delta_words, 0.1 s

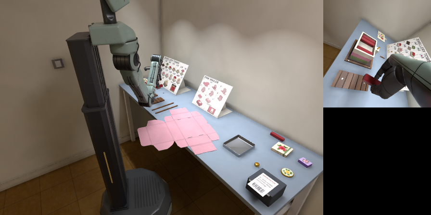R -66 664 1533, 15 98 -16, -16 19 97, 9, tips 19 35 149, 21 73 150, 9 53 79, -14 50 70. Base. Camera 824, -2 50 86, 100 5 0

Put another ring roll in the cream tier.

R left 40 away 35 ccw 4 tipright 1 close 9t501508498i501493498m500500501r500500500
